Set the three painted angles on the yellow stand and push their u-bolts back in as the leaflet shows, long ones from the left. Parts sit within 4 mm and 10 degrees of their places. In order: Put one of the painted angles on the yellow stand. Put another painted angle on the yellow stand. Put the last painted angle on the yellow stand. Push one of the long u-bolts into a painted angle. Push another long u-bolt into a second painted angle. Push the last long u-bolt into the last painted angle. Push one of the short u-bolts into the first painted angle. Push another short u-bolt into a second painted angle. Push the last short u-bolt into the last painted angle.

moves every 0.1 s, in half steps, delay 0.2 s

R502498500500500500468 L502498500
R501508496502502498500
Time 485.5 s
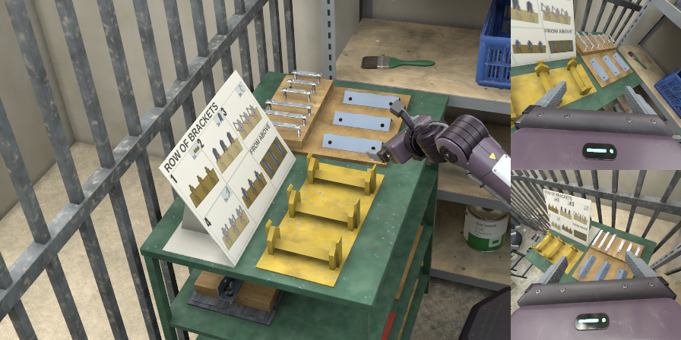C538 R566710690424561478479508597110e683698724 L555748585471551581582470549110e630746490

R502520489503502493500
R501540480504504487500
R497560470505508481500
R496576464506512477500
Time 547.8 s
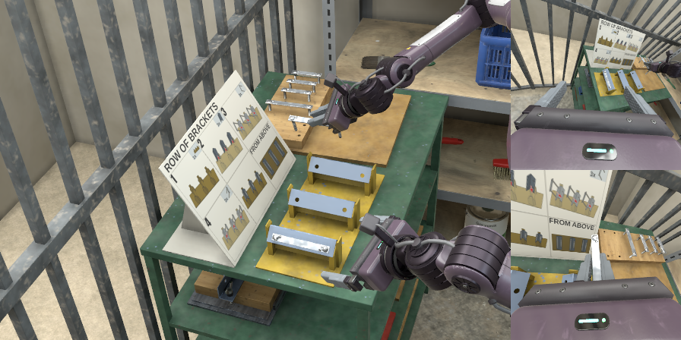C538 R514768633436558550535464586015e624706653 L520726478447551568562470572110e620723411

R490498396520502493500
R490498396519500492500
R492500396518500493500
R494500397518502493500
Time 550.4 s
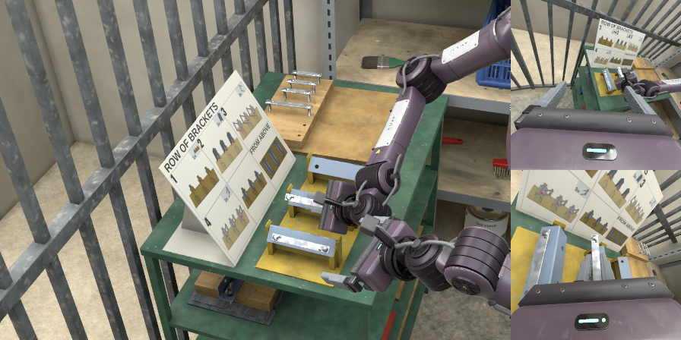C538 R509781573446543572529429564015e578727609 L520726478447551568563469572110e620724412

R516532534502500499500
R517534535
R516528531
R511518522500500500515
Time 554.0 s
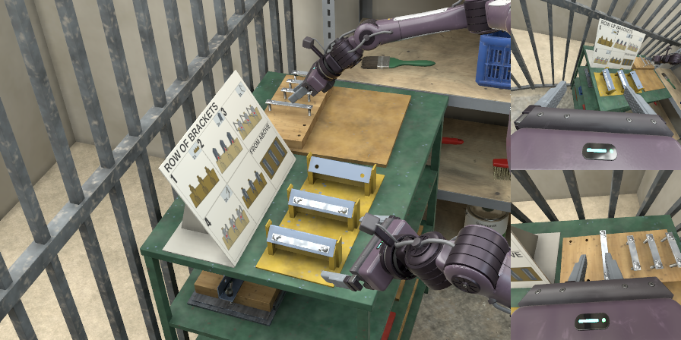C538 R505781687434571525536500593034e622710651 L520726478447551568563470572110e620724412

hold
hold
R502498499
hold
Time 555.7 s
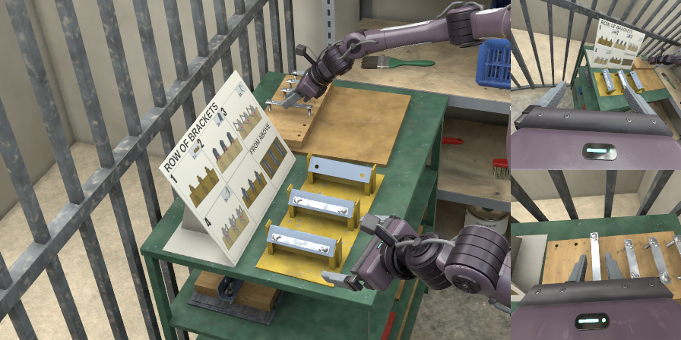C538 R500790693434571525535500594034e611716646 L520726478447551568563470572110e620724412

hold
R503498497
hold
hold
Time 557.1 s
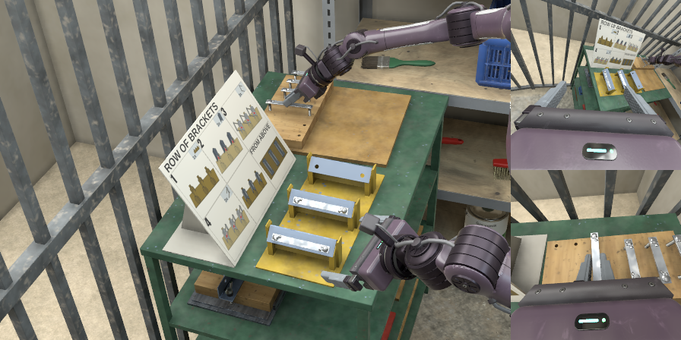C538 R499791693434571526536499593015e611716646 L520726478447551568563470572110e620724412

R503434495
R505422490
R512418477504500499500
R522428458512500495500
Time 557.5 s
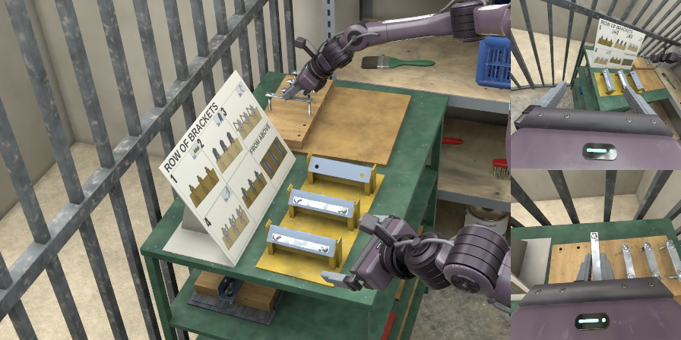C538 R500783693434571526536499593015e614713649 L520726478447551568563470572110e620724412

R532454430518502493500
R539478411520502493500
R543494403522502492500
R543498403523502490500
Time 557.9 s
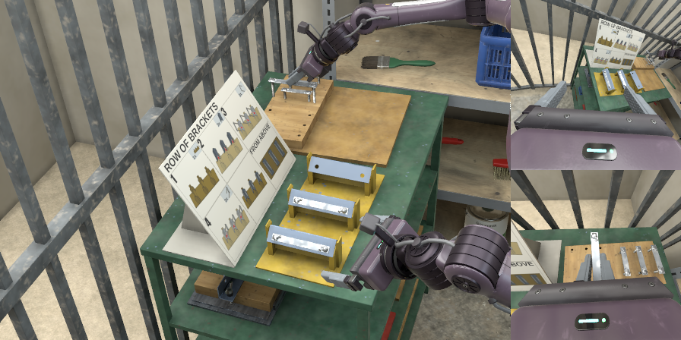C538 R503769686436571530536493593015e623706653 L520726478447551568563470572110e620724412

R542502401525502489500
R538502399523502490500
R532500396523502490500
R526500396523502490500
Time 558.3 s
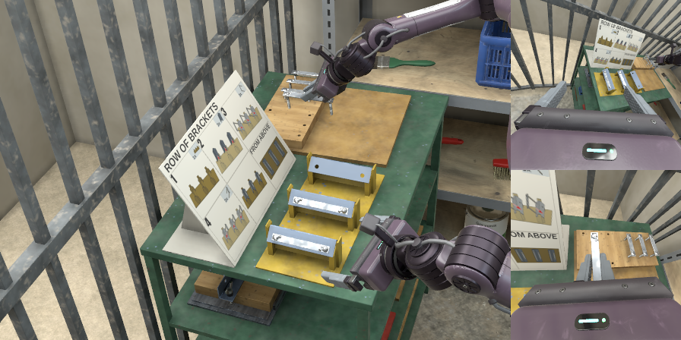C538 R513768662442568545536472589015e628704654 L520726478447551568563470572110e620724411

R521500395525502489500
R517500393525502489500
R513500392523502490500
R510500392523502490500
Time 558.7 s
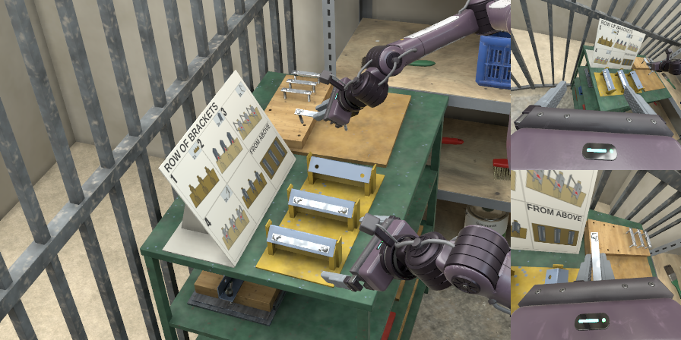C538 R519768640447563557535454582015e622713650 L520726478447551568563470572110e620724411

R508500393523502490500
R508506398523502490500
R508528420519502492500
R506550445513502494500
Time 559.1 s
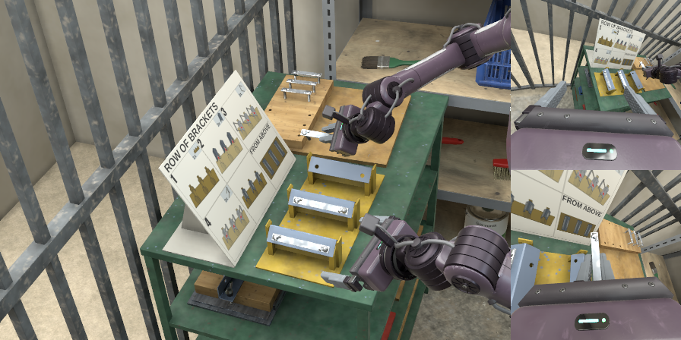C538 R521768619452557567532440573015e610728638 L520726478447551568562470572110e620724411

R505554475506500498500
R505544496
R505524503500500500500
hold
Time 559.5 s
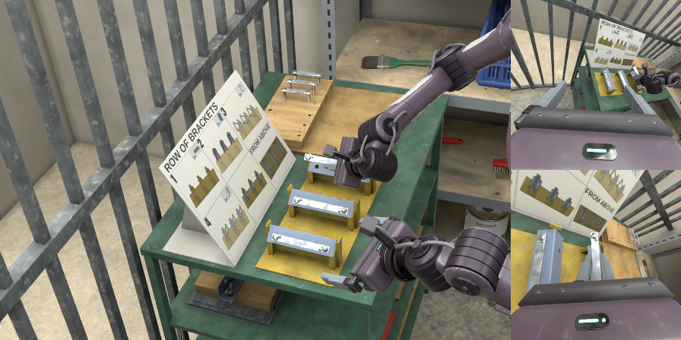C538 R522777603456550575529429564015e600732628 L519726478447551568562469572110e620724412

hold
hold
R505508509
R510516518
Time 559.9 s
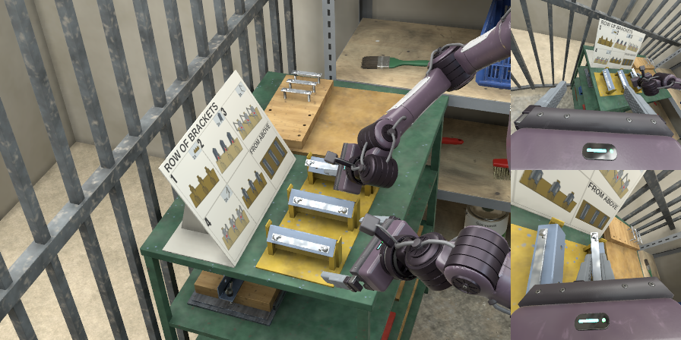C538 R522780603456549575529429564015e599732628 L520726478447551568563470572110e620724412

R514522525
R515526527
R517532533
R517534535
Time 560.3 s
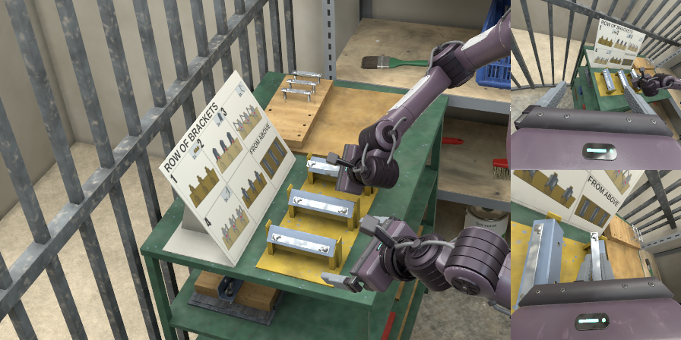C538 R523783606456549575529429564015e599731629 L520726478447551568562469572110e620724412

R515530530
R511522519497500500515
R506510510
R504502505500500500500
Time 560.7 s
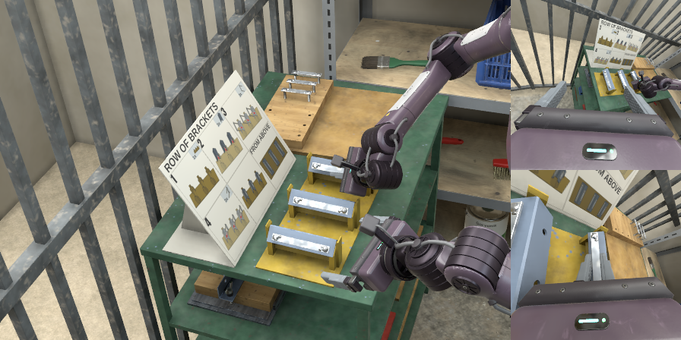C538 R526791613456549575529429564015e599727633 L520726478447551568563470572110e620724412

hold
hold
hold
hold
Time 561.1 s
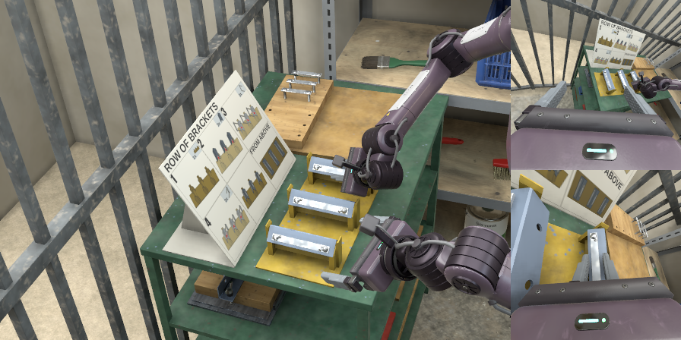C538 R527792614456550575529429564030e599726634 L520726478447551568563470572110e620724412

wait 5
R498486491
R493468482
R492442478
R493422485498500501504
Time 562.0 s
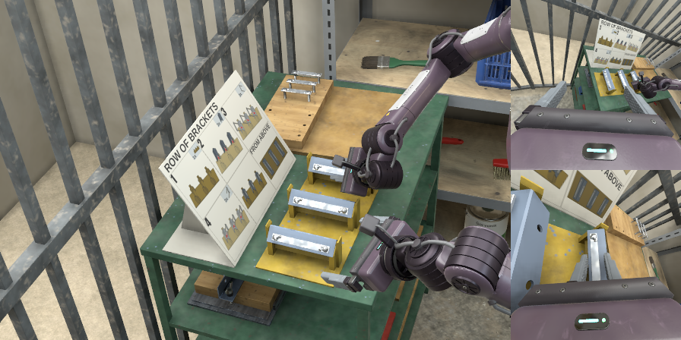C538 R527791614456550575529429564030e600727633 L520726478447551568563470572110e620724412

R493428514494500502500
R492448546488498505500
R490478574482498510500
R488498594478498511500
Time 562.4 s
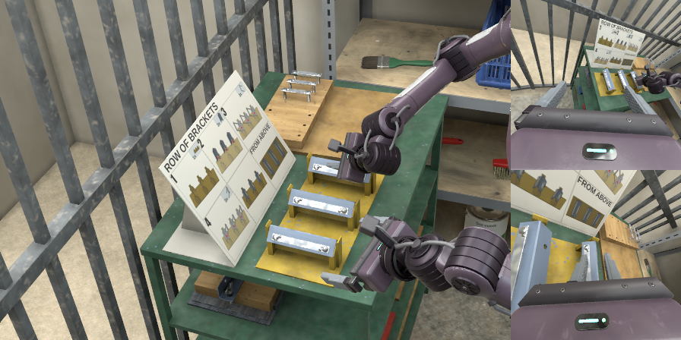C538 R524777611456551573530431566030e605729634 L520726478447551568563469572110e620724412

R487506601475498511500e529406567
R488506600475498511500e534400561
R488506600475498511500
R488506600475498511500
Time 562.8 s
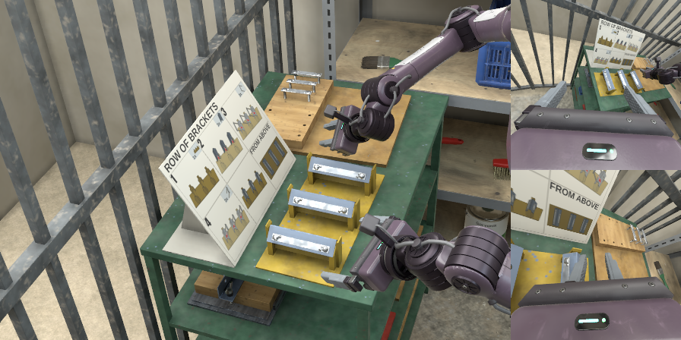C538 R521775630451559564533445576034e612715647 L520726478447551568563470572110e620724412

R488504600475496511500
R488504600474496512500
R488504600474496512500
R487506598475496511500
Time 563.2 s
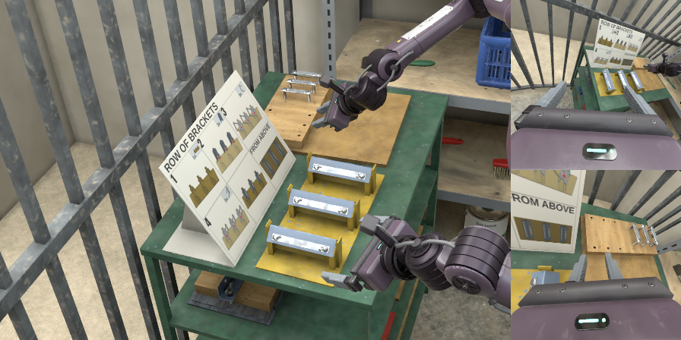C538 R519777650446565553536460584034e622699655 L520726478447551568563470572110e620724412

R487506598475498511500
R487504598475498511500
R488506597479498510500
R490508596482498507500
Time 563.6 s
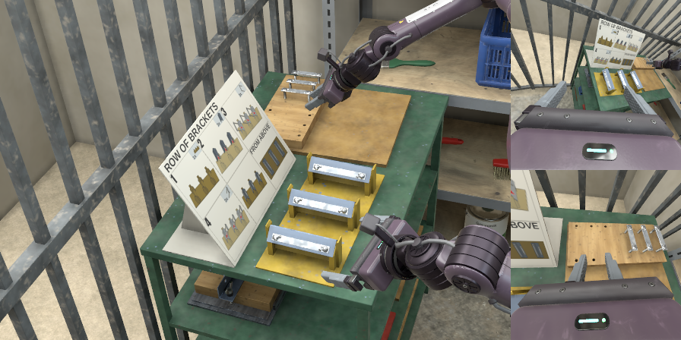C538 R515778675438569537536483592034e627695656 L520726478447551568563470572110e620724411

R489510594487498506500
R490512587493498504500
R492512565497500503500
R495506541
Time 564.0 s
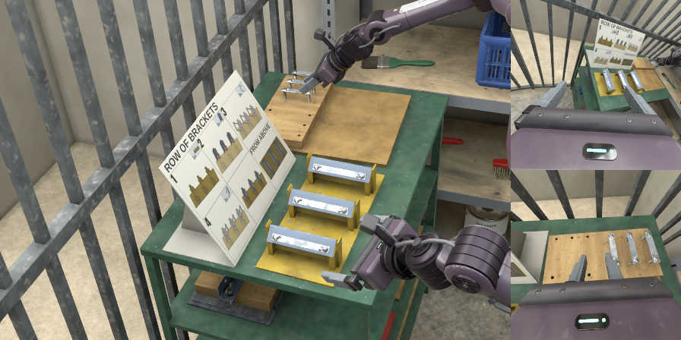C538 R512780697433570527536498593034e623698655 L520726478447551568563470572110e620724412

R500502518
hold
hold
R503496497500500500500
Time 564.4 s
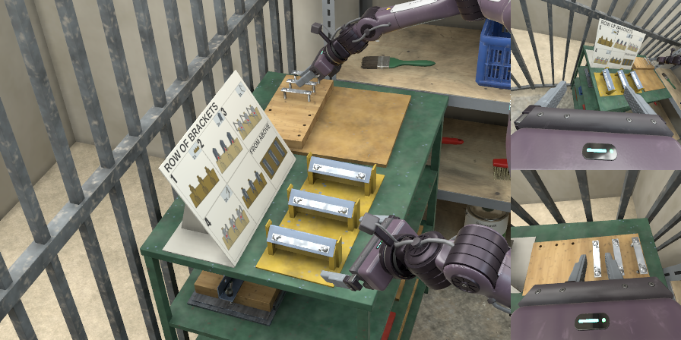C538 R511783707433569525535500594034e616702653 L520726478447551568562470572110e620724412

R502498499
hold
hold
R496504498
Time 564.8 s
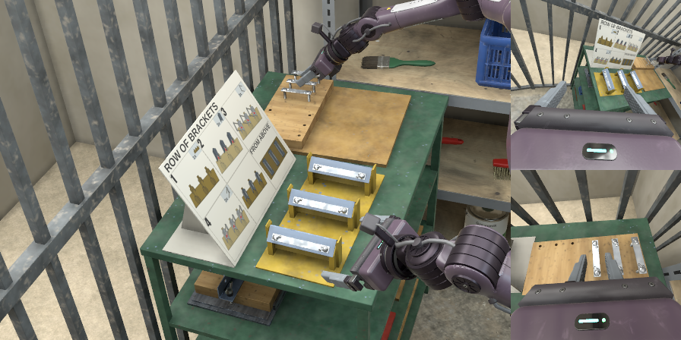C538 R511783708433569525536500593034e616702653 L520726478447551568563470572110e620724412

R489514502
R481524506
R480530507
R484528503
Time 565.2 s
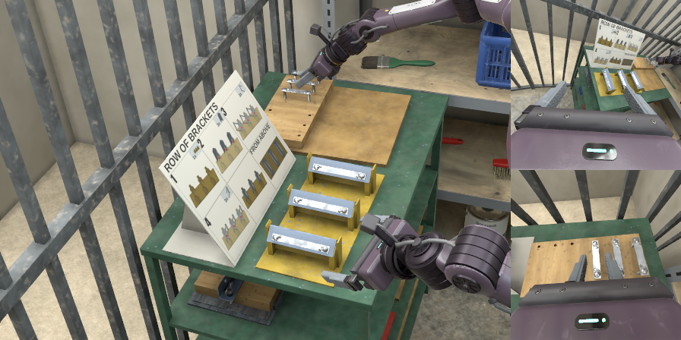C538 R510784708433569525535500593034e614703652 L520726478447551568563470572110e620724412

R493520501
R500508500
hold
hold
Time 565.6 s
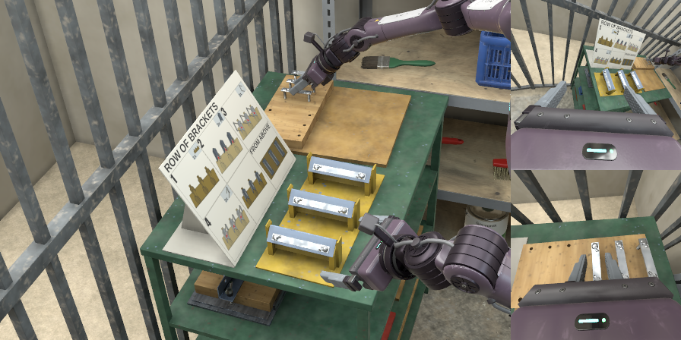C538 R505791709433570525535500594034e605708648 L519726478447551568562470572110e620724412

R503498497500500500466
hold
hold
hold
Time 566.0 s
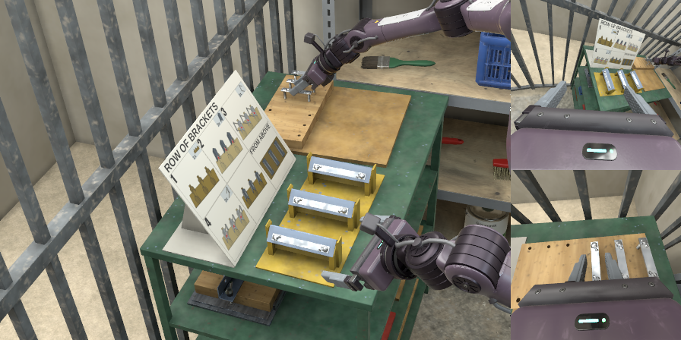C538 R506791710433569525535500594034e605708647 L520726478447551568563470572110e620724412

hold
hold
hold
hold
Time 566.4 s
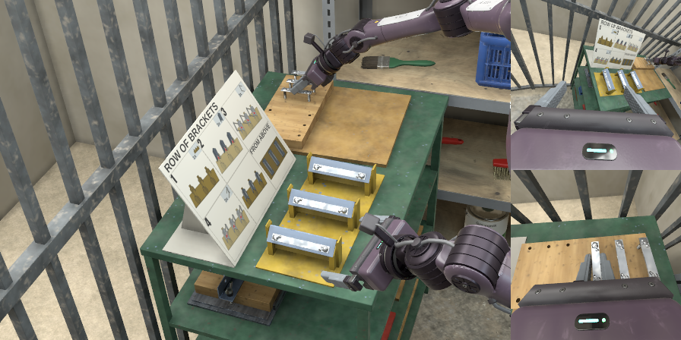C538 R506791709433570525535500594015e605708647 L520726478447551568563470572110e620724412

hold
hold
R502496496
hold
R502496496
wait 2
R502476496
R502456496
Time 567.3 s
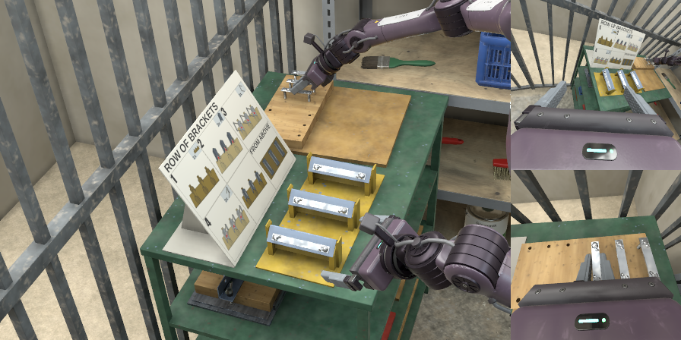C538 R506791709433570525535500594015e605708648 L520726478447551568563470572110e620724412

R503434495
R502420490
R508420472496500501500
R510428450491500502500
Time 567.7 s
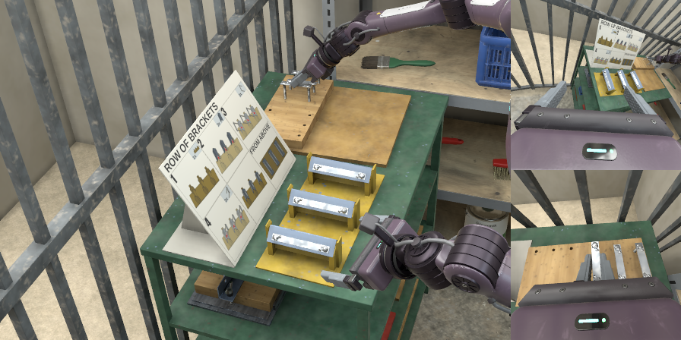C538 R506785709433570526536500593015e610704651 L520726479447551568563470572110e620724412

R515452422488500505500
R516478399485502507500
R518494389482502507500
R519498387482500507500
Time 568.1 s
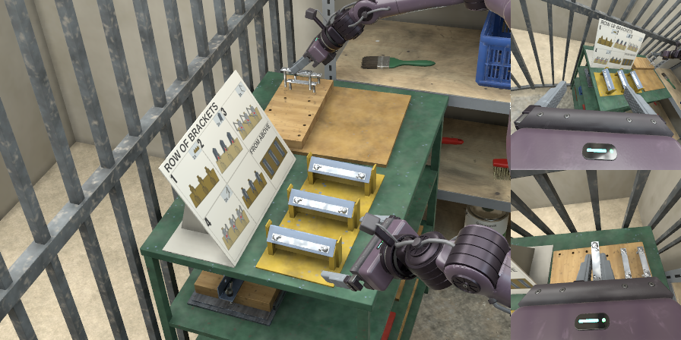C538 R507769699432570522536506593015e621696655 L520726478447551568563470572110e620724412

R517498388482500507500
R517500388482500507500
R516500386482500507500
R513500386482502507500
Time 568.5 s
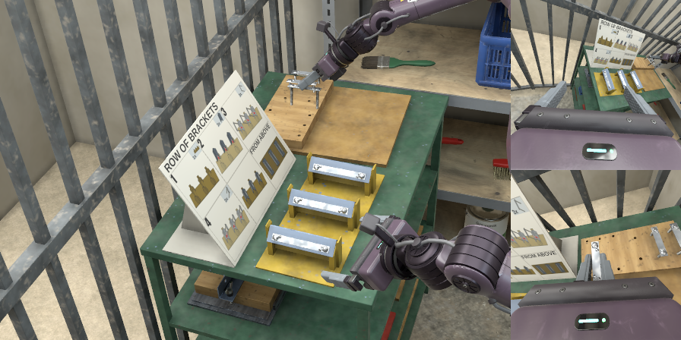C538 R511768674428568514536520591015e631692657 L520726478447551568563470572110e620724412

R509498387481502508500
R509498387482500507500
R506498387482500507500
R503500387482500507500e483512499
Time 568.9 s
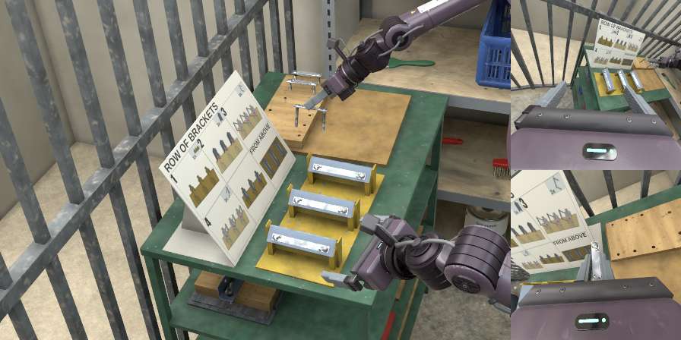C538 R513768650424565506536534587015e635691657 L520726478447551568563470572110e620724411

R500500387482502507500
R496496388484502509500
R495500386482500507500
R493498387482500507500
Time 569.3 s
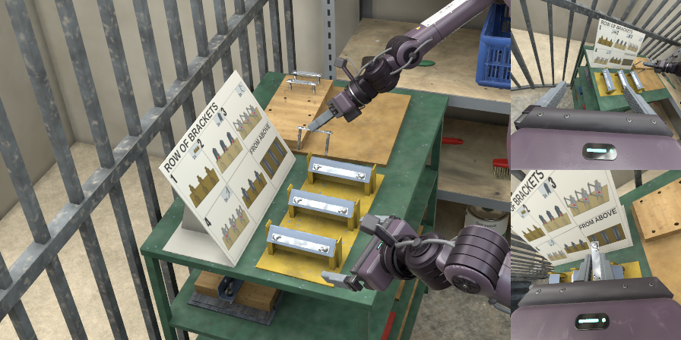C538 R514768625421561498535547581015e632694656 L520726478447551568563470572110e620724411

R492498389481500508500
R492498389484502509500
R492502389484502509500
R491508394482500507500e451552471
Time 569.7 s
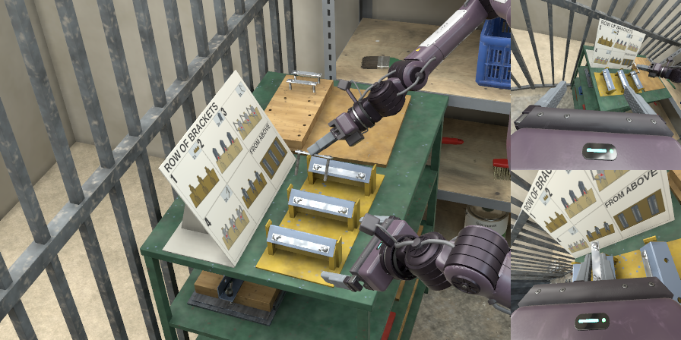C538 R512768600418556491532559574015e625703654 L520726478447551568563470572110e620724411

R494530416487500506500
R495548439493500504500
R498552467496500501500
R501542486498500501500
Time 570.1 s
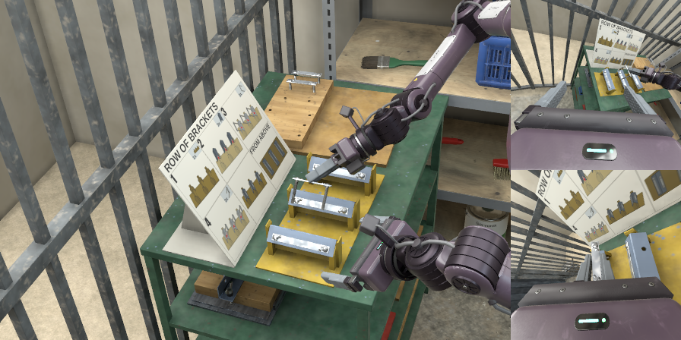C538 R509772578415550485530569566015e615715648 L520726478447551568562470572110e620724411

R503522497
hold
hold
hold
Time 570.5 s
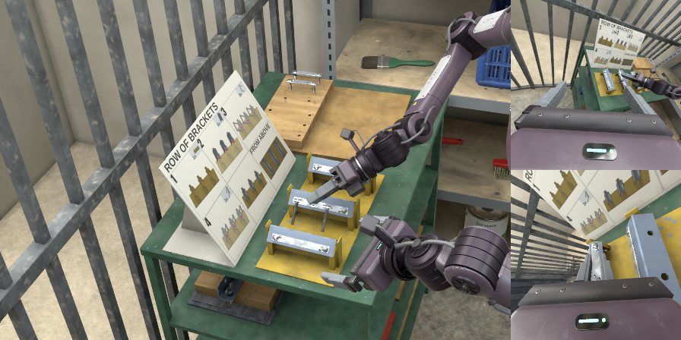C538 R508781573414549485529570565015e612721643 L520726478447551568563470572110e620724411

hold
hold
R503500503
R501500504
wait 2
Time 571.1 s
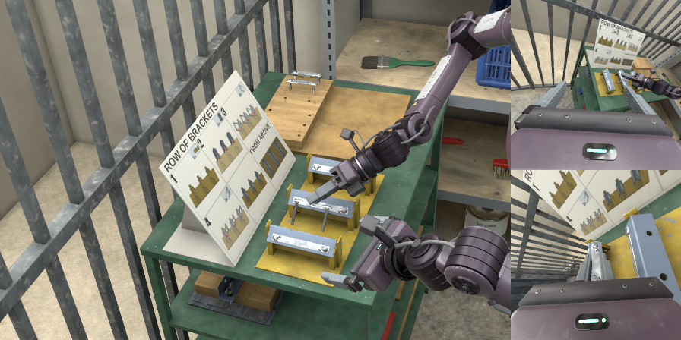C538 R508781573414549485529570565015e612721643 L520726478447551568563469572110e620724411

hold
R500506494
R497514487
R493522480498500501500
R489526472
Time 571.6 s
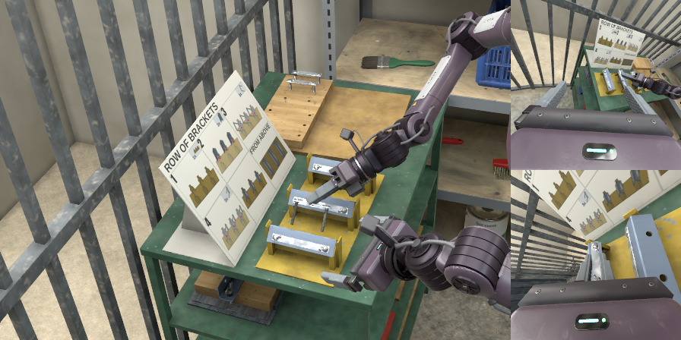C538 R508781573414549485529570565015e612722643 L520726478447551568563470572110e620724411

R487532469
R488534468
R493528474
R496518483500500500515
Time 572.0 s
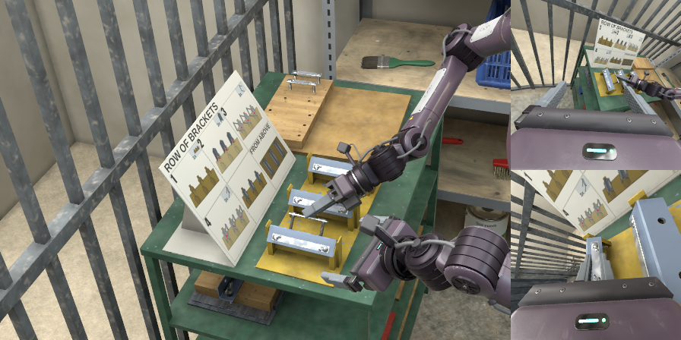C538 R505788567414549484529571564015e608727638 L520726478447551568562470572110e620724411

R498508491
hold
R503500500
hold
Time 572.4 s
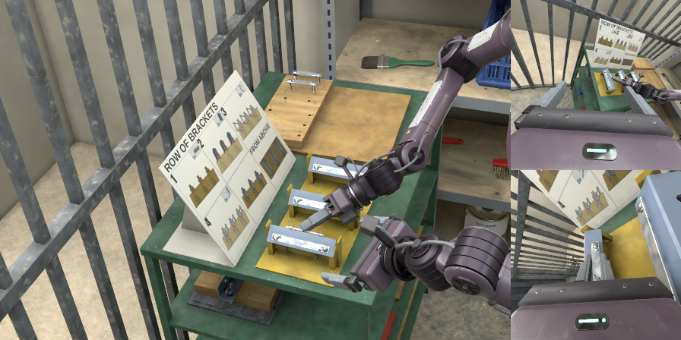C538 R504792563414549485529571564015e606731633 L520726478447551568563470572110e620724412

hold
hold
hold
R506486510
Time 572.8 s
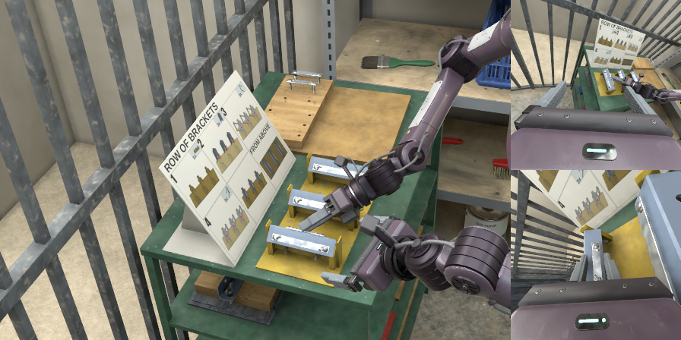C538 R504792563414549485529571564030e606731633 L520726478447551568563469572110e620724411

R511468522
R511440528
R511418528502500499504
R514414544506500498500
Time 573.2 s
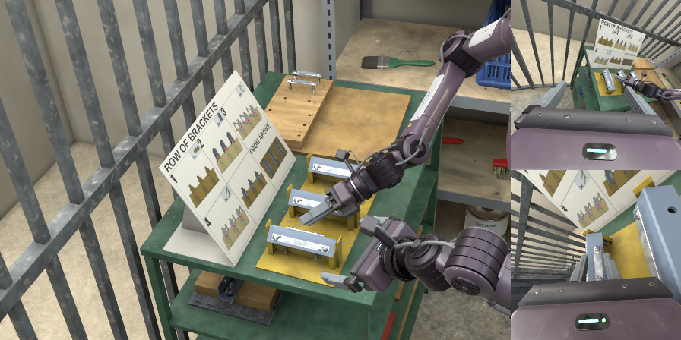C538 R505788566414549484529571565030e607729636 L519726478447551568563469572110e620724411

R516422562512500495500
R521440582516498494500
R521454595520498493500e539426546
R521460601522498492500
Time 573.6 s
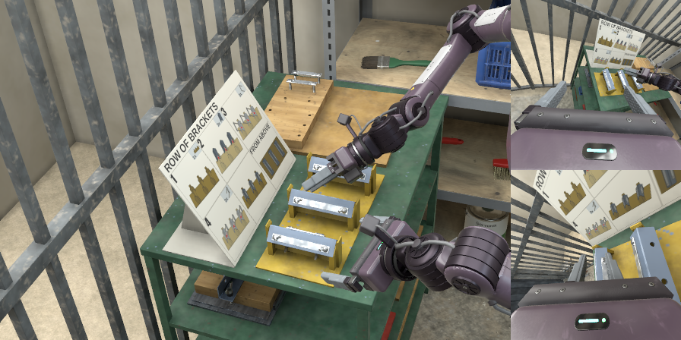C538 R508770577416552487530566569034e613718646 L520726478447551568563469572110e620724412

R521458601521498490500
R522460600521498490500
R522460597522498492500
R522458597522498492500
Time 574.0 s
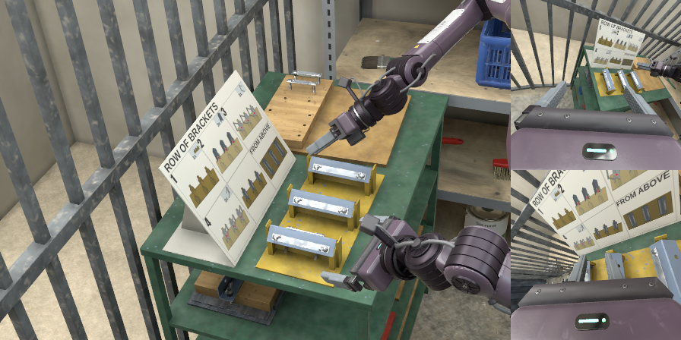C538 R512761599419559495533552579034e623702654 L520726478447551568563470572110e620724412

R521458598521498490500
R521460598521498490500
R522458600522498492500
R522458600520498493500
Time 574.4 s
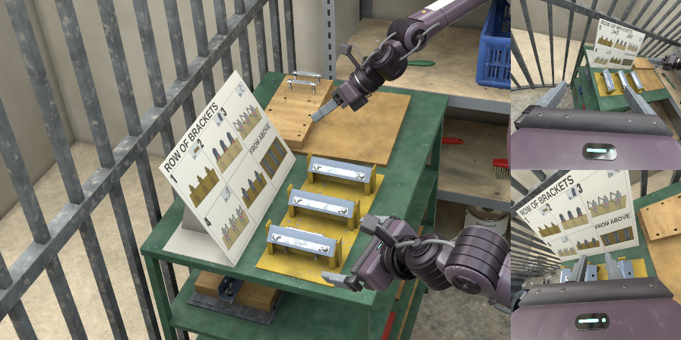C538 R517752620424564504535536587034e633690657 L520726478447551568563470572110e620724412

R524458598519498492500
R522458597521498490500
R522458597522498492500
R521458595522498492500
